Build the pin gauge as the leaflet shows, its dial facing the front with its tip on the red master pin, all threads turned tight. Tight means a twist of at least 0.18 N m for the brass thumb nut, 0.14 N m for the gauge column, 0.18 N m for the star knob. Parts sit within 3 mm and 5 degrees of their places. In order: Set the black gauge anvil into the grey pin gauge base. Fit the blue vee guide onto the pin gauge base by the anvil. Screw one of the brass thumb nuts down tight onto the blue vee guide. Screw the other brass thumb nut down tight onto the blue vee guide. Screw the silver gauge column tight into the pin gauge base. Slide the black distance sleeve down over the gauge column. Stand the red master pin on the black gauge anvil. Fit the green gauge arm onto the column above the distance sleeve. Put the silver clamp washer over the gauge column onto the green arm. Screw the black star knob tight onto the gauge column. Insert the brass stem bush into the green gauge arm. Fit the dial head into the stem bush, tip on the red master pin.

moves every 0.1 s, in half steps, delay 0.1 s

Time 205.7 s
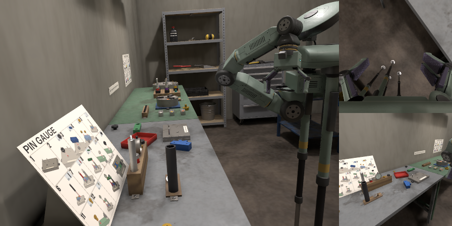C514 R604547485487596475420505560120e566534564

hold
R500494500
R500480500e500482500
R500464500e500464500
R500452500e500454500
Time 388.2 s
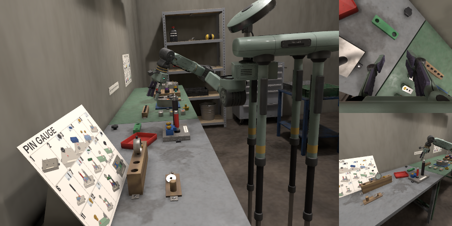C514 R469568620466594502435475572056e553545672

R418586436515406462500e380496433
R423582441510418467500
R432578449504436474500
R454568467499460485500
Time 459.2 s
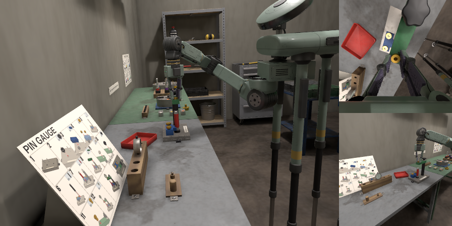C514 R503557563500600500593500536023e558528627

hold
R500500500500500500504
hold
R501488498
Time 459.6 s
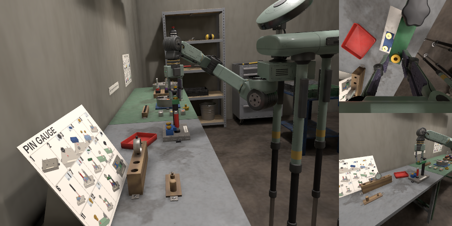C514 R503557563500600500593500536035e558528627

R499468496
R497460478501496504500
R489470450501490511500
R480488418500478527500
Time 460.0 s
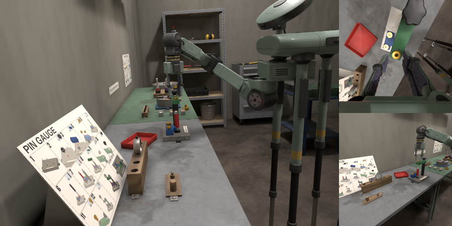C514 R503551561499600500593501537036e557525624

R473504388499464554500e482500484
R471512375499456575540e471530493
R469512370500452584540e461544491
R468512366503454575540e443548469
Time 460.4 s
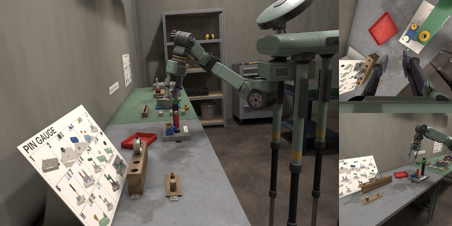C514 R497551540465593496576531557036e552526620

R473510363511454556500e436530439
R474514359522456535500e424520404
R475516364536462514500e430496374
R473518363546464502500e435494351
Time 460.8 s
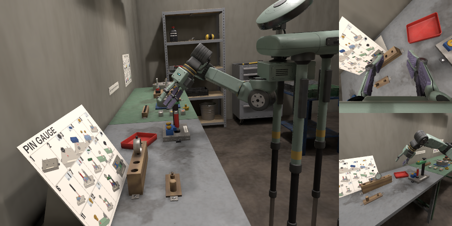C514 R491554511433573486536548580063e539532607

R473518363551464500500e450494337
R476526374547468503500e471492350
R478534386541470509500
R476550412532474512500
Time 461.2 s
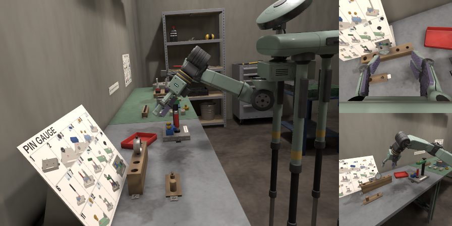C514 R485558483435576495513518598076e528530575

R467568447521480513500
R461570477511488510500
R465554493504494506500
R475534498
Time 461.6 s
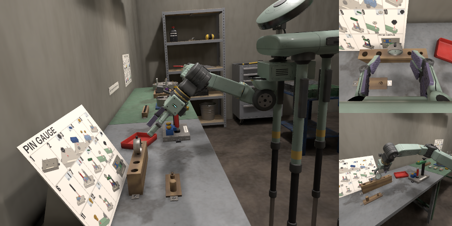C514 R479570470430571499499500600076e526533561

R487516502
R493506502
hold
R498502499
